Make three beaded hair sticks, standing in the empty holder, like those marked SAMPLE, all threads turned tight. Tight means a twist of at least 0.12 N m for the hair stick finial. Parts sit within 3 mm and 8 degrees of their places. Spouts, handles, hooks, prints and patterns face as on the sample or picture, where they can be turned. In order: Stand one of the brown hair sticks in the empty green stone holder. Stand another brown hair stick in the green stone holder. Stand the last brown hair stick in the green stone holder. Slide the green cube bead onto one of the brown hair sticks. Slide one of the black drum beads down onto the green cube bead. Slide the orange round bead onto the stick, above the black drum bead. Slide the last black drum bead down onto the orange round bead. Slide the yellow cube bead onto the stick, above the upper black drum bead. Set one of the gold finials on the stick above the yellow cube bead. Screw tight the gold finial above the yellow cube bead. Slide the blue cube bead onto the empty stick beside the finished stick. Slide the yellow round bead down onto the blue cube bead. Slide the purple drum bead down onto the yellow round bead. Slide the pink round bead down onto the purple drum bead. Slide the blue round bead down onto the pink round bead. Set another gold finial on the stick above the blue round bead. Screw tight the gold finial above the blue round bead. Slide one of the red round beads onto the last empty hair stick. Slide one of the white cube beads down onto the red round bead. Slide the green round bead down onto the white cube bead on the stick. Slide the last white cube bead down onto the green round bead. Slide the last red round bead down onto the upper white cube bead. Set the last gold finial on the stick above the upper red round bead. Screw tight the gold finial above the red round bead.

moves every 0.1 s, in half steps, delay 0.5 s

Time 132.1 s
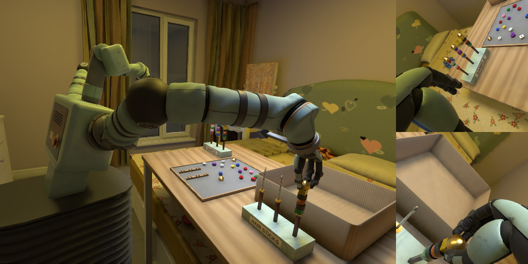C514 R570561369499600500592501539019t512523604i518555606m504556605e478513346 L440535564500600500400500496080t513510603i518411604m503410605e346496547

R499496497499606497500e565538526
R496496498498602499500
R496496498500594500500t501508498i499494498
R495498496500562500500t501503499i500497499m500499499
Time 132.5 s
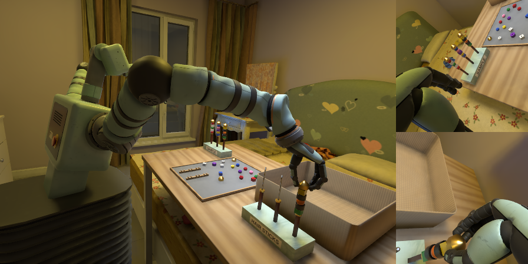C514 R569561369499600500593501463019t512523604i518555605m503555605e478503352 L440536564500600500400500496080t513510603i518411604m503410605e346496546

R495498496500524500500t500499500i500501500m500501500
Rt500499500
R494496499t500499500i500502500m500502500
R495498497500500500500t500498500i500503500m500503500
